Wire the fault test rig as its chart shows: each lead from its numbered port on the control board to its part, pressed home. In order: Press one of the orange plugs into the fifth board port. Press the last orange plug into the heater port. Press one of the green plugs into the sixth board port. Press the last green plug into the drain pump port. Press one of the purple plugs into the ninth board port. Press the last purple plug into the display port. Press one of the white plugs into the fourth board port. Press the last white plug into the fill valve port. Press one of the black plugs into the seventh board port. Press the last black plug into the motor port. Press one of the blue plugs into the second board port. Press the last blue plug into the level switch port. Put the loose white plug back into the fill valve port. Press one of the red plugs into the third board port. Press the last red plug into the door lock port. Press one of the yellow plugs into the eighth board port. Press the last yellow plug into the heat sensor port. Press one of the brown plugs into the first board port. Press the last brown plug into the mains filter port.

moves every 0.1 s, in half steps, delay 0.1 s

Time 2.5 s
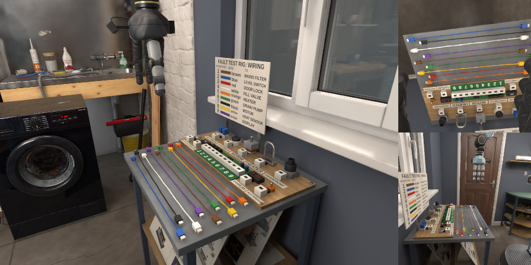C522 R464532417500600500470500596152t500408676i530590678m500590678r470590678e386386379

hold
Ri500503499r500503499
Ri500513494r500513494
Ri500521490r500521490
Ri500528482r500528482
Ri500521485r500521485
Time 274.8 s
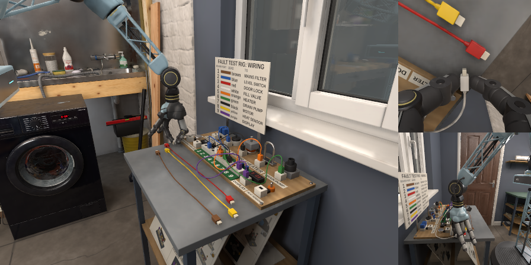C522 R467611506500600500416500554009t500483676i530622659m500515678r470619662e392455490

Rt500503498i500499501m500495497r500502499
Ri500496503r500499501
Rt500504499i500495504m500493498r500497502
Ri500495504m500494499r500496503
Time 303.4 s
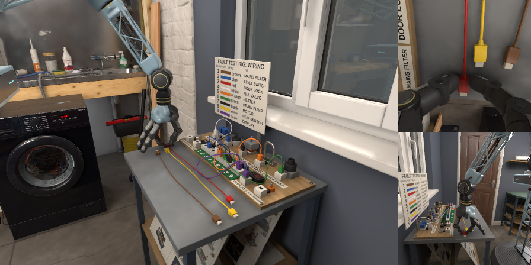C522 R459611495500600501412501453012t500480676i530614666m500516678r470613666e394447487

R498480499i500495503r500494504
R500458500
R506440502500506500500i500496503r500497502
R512442501502514501500
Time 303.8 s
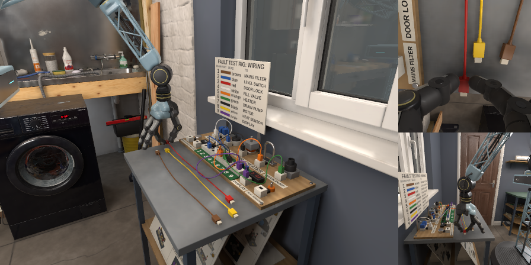C522 R459604495500600501411500454012t500481676i530609669m500516678r470607670e391442486

R519454504504522501500i500496502
R523472502504530501500i500499500
R526484505504534501500
R525490506507534500500i500500499
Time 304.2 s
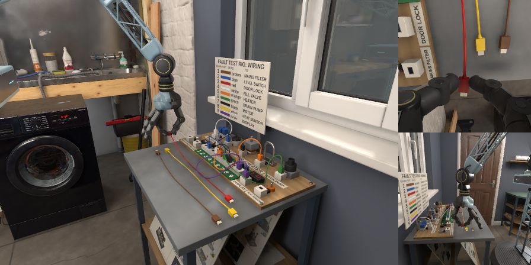C522 R464597496500600504404501473012t500481676i530606670m500516678r470606671e390439484

R526494505507534500500
R526496502507536500500
R526498505506536499500
R525498506506534499500
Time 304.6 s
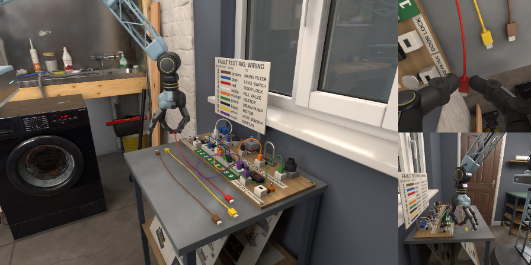C522 R469596497501600508400501499012t500481676i530605670m500516678r470606671e392440484

R526498505507532500500
R529500504507534500500
R534504505507532500500
R535506506506528499500
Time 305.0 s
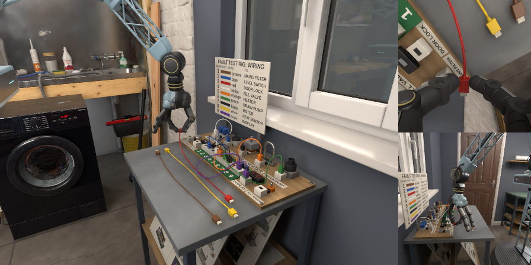C522 R475596499503599512403500523012t500481676i530605670m500516678r470606671e395442484

R538510509503518500500
R537514507
R524512505
hold
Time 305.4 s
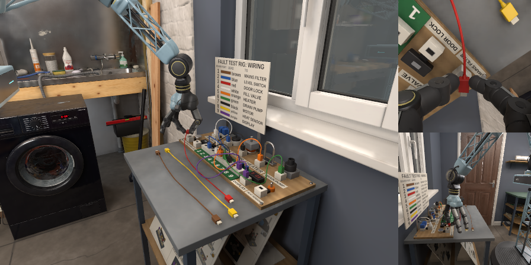C522 R483598500504599513405500531012t500481676i530605670m500516678r470606671e399447485

hold
hold
R501514498
R501524498500502500500
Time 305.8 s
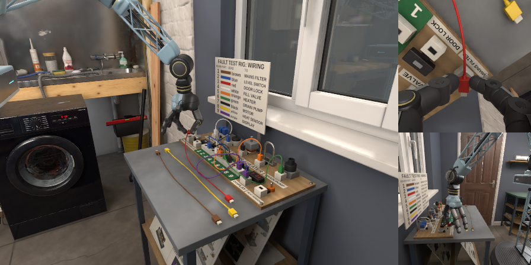C522 R483599500504599513405500531012t500481676i530605670m500516678r470606671e399448485

R501526498
R501522498
R501518498
R500518500
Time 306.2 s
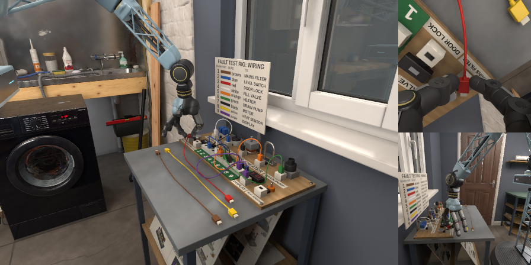C522 R483604500504599513405500532012t500481676i530605670m500516678r470606671e401451486

R500512500
R500502500
R500486500500502500500
R497474500499506502500
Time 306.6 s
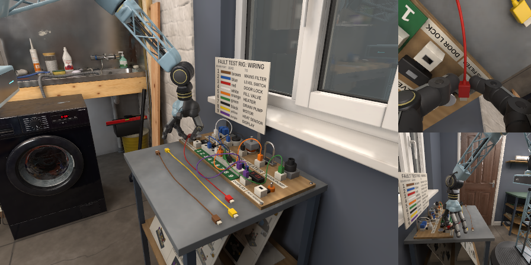C522 R483604500504599513405500532012t500481676i530605670m500516678r470606671e401451486

R494474501494514505500
R492484501491522508500
R490494503487528510500
R492496501486530512500
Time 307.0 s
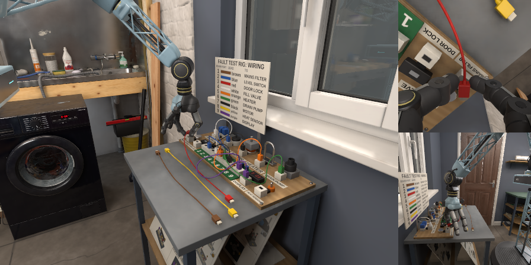C522 R482601500502600508410498543012t500481676i530605670m500516678r470606671e397452487

R490496500486532512500
R489498502486532512500
R490500503486532512500
R492500501486530512500
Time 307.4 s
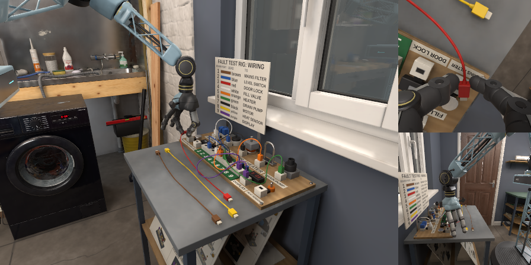C522 R479600500492600498425496566012t500481676i530605670m500516678r470606671e393460492

R492500501486530512500
R490500500486532512500
R489502502485532514500
R490504500486530515500
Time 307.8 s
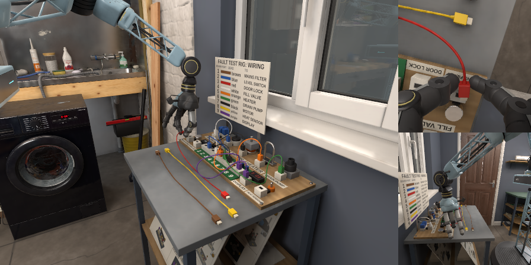C522 R476600500482598490442498581012t500481676i530605670m500516678r470606671e394467493

R494508501488526513500
R496514499489520512500
R497524500493512510500
R500532500496504509500
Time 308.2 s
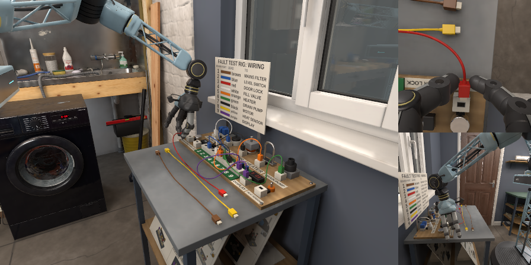C522 R475602501473595486454500589012t500481676i530605670m500516678r470606671e398472493

R504522501500502503500
R508506503505500494500
R508490503510500483500
R506484502514500475500
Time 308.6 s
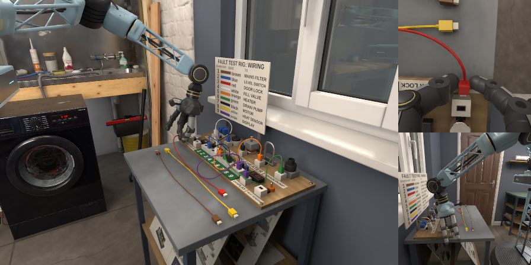C522 R476605501475596488455499589012t500481676i530605670m500516678r470606671e398475493

R508480503515500469500
R508480506515500466500
R510482507516500465500
R511488506515500466500
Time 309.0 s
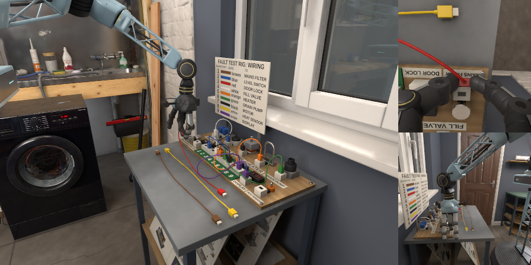C522 R479602503498600500456499590012t500481676i530605670m500516678r470606671e388464495

R510492503512500474500
R508494503509498482500
R504498501506498489500
hold
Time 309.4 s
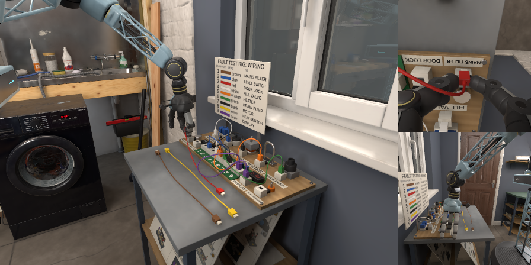C522 R481601503511599506455499589012t500481676i530605670m500516678r470606671e384459495

R500500500
R500500500498500499500
hold
hold
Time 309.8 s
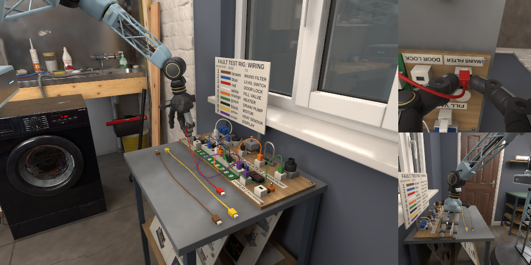C522 R481601503513599506455500589012t500481676i530605670m500516678r470606671e383459495

hold
Rt500506498i500501500m500493498r500501499
R500496500t500512495m500483493
R503486500502500501500t500520491i500499501m500472486r500499501
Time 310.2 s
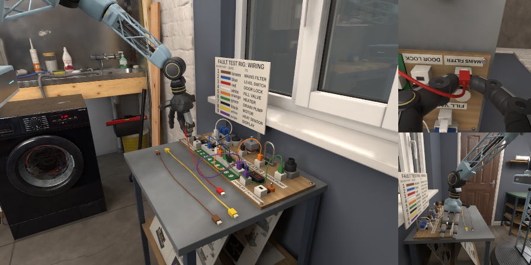C522 R481601503513599506455500589011t500481676i530606670m500516678r470606671e382459495

R506476502t500521490i500494503m500469484r500494503
R515476504506500502500i500493504m500469484r500492504
R521486508508500503500i500493504r500494503
R519494504i500494503r500494503
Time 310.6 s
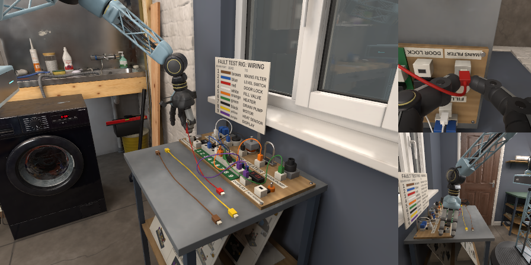C522 R483596504511599510455496589009t500483675i530600673m500516678r470600674e385456493

Ri500495502
R499500502502500501500
hold
R501500498
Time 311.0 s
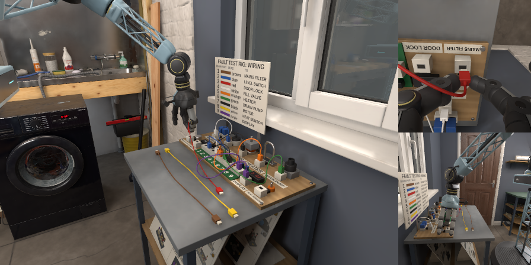C522 R484596505510599511455495589009t500483675i530595675m500516678r470596676e387456493

hold
hold
R500504497501500496500
R500508497503500492500
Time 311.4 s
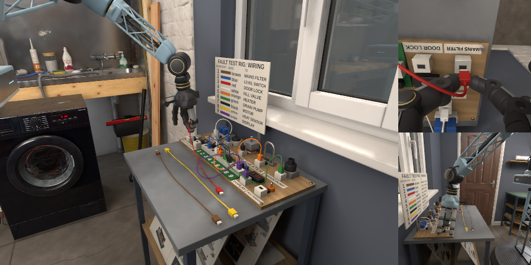C522 R484597505512599511455495589009t500483675i530595676m500516678r470596676e387455493

R497512498
R500514497502500497500
R501518498
R501520498
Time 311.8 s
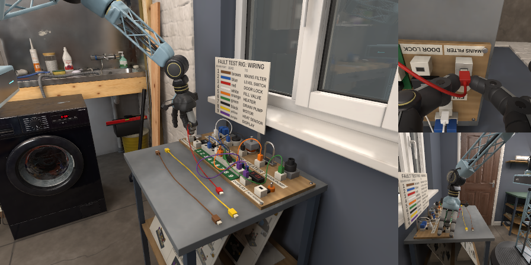C522 R484600504514598513455495589009t500483675i530595676m500516678r470596676e387456493

R500522500
R500526500
R498522499
hold
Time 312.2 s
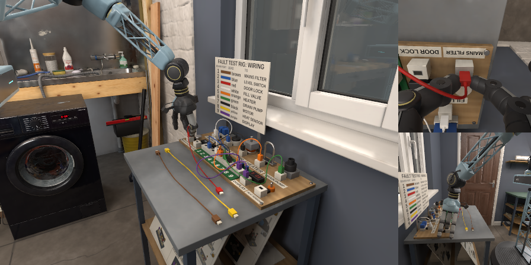C522 R484602504515598513455495589009t500483674i530595676m500516677r470596676e388457493

hold
R500506500
R500500500t500514494i500500501m500475489r500499500
R500500500t500505498i500500501m500491497
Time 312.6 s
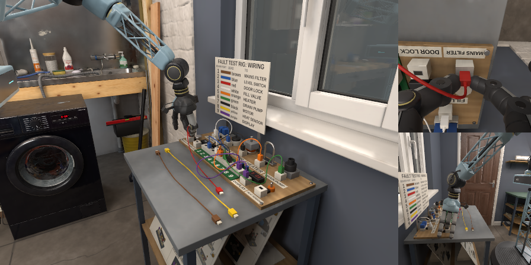C522 R484602504514598513455495589009t500483674i530595676m500516677r470595676e388457493

R500500500t500500499i500499500m500500501r500501500
Rt500500499i500499500m500501500r500501500
Rt500500499
Rt500499500m500500499
Rt500497500i500503499m500503499r500502499
Rt500496500m500505499
Rt500496500i500502499m500505500
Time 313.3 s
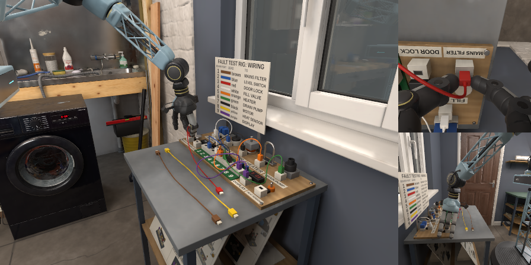C522 R484602504514598513455495589015t500480674i530595676m500518678r470596676e388457493

Ri500510495r500510495
R500500500499500502500t500498501i500517490r500517490
R500500500494500508500t500498501i500520488r500516490
R500500500486500515500i500517488r500515490
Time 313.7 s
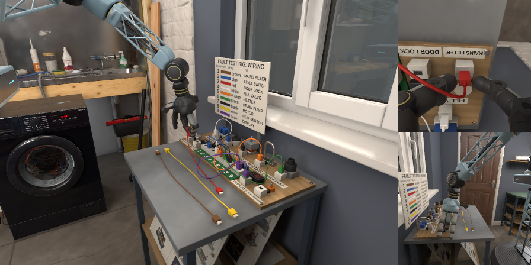C522 R484602505513598512455495589023t500476675i530608669m500523677r470608669e388458493

R500500500483500520500i500512491m500501501r500512490
R500498500481494518500t500499501i500508494r500509492e522528501
R501500498487464510500i500505496r500506495e530500490
R503500500495432504500
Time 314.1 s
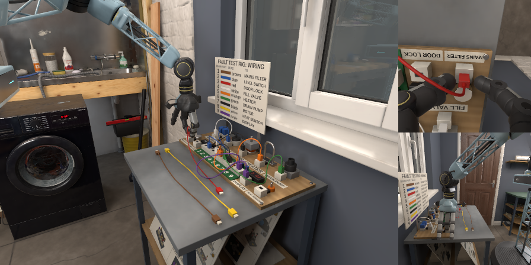C522 R484602504502600502454499589025t500475675i530622659m500524678r470621660e390463494

R501498498499414502500
R500498500500410500500
R500500500500410500500
R498500499499410502500
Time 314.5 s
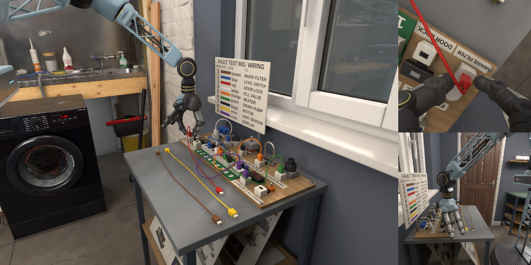C522 R484602504500600500409500542026t500474676i530624657m500524678r470625657e396458490

R498500499499410502500
R500500500502408501500e535470473
R500498500502408501500
R501498498500432500500
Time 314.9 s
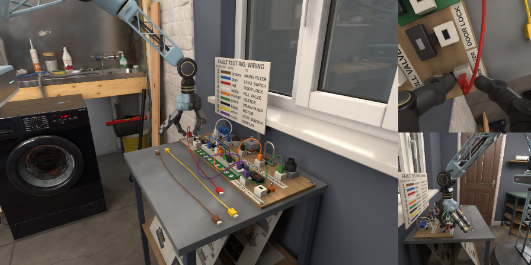C522 R484602504500600500403500476026t500474676i530624657m500524678r470625657e403452485

R500498500500468500500
R499502502
Rt500501500m500499500
R500500500t500504500m500495500
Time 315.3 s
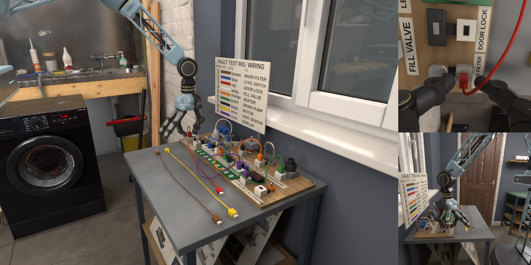C522 R484602504500600500411500455026t500474676i530624657m500524678r470625657e404451484

Rt500506500m500494500
Rm500494500
Rt500506500m500494500
Rt500506500m500494500
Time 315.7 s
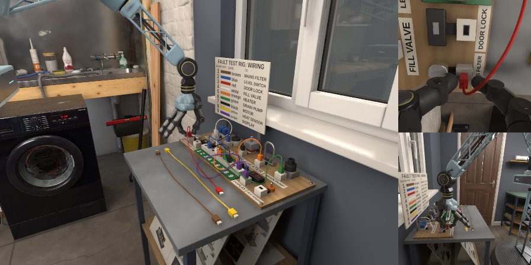C522 R484602504500600500411500455015t500479676i530624657m500518678r470625657e404451484

Rt500505500m500494500
Rt500500499m500494500
Rt500505498i500499500m500492497
Rt500513494i500496503m500480490r500496503
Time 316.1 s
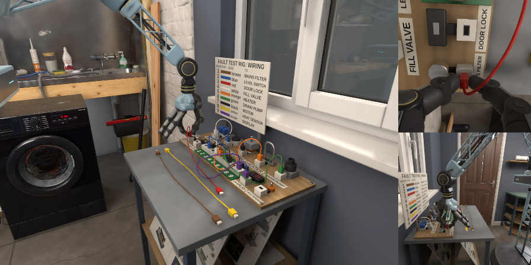C522 R484601504500600500411500455009t500482676i530624657m500514679r470625657e404451484

Rt500522490i500493506m500470483r500493506
R501486498t500523489i500492506m500469482r500492507
R501466498i500492506r500492506
R501438498t500522490i500492506r500492506
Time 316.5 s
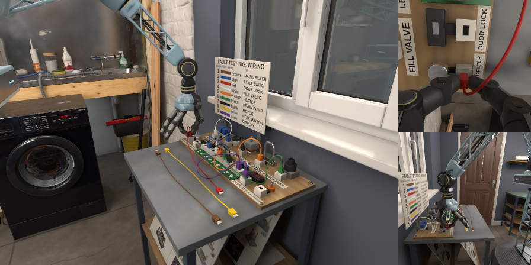C522 R484601504500600500411500455005t500484675i530617663m500512678r470618663e403450484

R502418494i500492505r500492506
R508416483499500502500i500492505m500468482r500492505
R518414469i500492505r500492505
R531432448498500503500i500492505r500496502
